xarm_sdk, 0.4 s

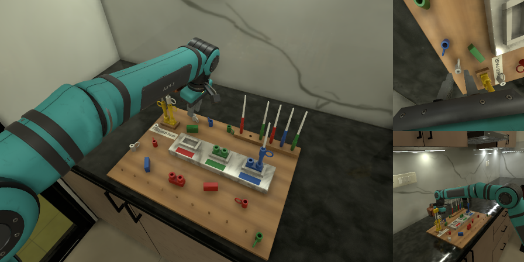R 867 -208 59, 9 19 -98, -90 43 0, 26. Camera 286 -381 587, 66 19 -72, 22 -97 -6
arm.set_servo_cartesian([867.3, -208.4, 58.5, -179.8, 12.0, -115.6])
arm.set_gripper_position(199)

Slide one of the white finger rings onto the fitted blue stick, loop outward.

arm.set_servo_cartesian([867.4, -208.5, 51.8, -179.9, 12.0, -115.6])
